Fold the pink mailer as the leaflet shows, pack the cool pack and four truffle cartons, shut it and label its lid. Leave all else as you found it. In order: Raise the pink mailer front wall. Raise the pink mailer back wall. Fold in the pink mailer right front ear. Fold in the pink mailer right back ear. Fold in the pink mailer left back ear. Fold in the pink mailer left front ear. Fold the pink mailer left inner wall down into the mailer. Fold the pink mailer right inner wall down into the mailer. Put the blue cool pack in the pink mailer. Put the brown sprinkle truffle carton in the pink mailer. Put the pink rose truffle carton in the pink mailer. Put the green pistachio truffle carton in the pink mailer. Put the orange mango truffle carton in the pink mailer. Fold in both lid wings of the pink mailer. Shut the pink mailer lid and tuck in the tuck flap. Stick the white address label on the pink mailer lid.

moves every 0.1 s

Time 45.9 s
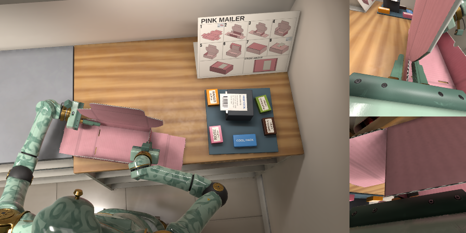C572 R475859337509578562401500514002e538816279 L423850358594530487486500401020e354831295

L500500500500500499500
L497500500
L488499501500500501500
L475499503500500503500
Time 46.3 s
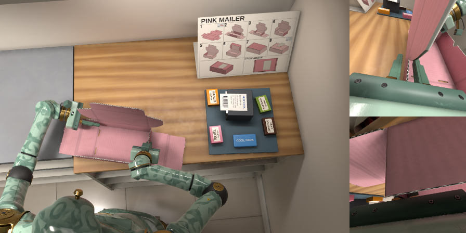C572 R475859337508578562401500514002e538816279 L421850358594530487486500401024e353831295

L457501505501500506503
L445505507501500508489
L449507512501500509500
L464508518501500509482
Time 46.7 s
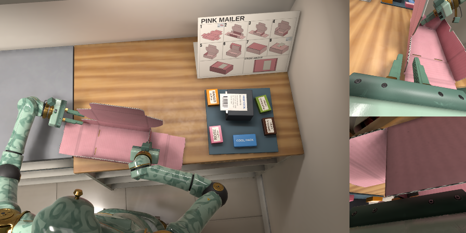C572 R474859337508578562401500513002e538816279 L402852361591540488487500401024e343825297

L491507521501500507500
L513505519501500505495
L528502508
L530500496500500501507e513509498
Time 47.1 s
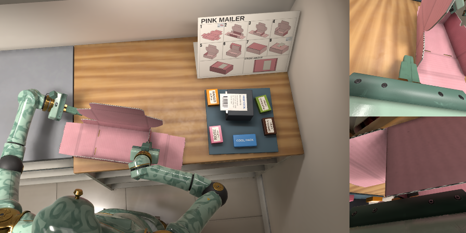C572 R474859337508578562401500513002e538816279 L404854368588546488486500401000e348821303

L522500487
L512500483500500498518
L507500482500500496500
L508499482499500495522
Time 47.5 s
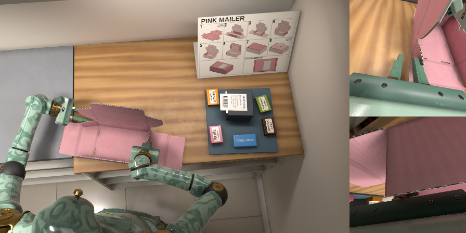C572 R474859337508578562401500513002e538816279 L410854362589544488486500401022e348827298

L513499485499500494500
L517500487499500493510
L523500490499501491500
L526500493498501490500
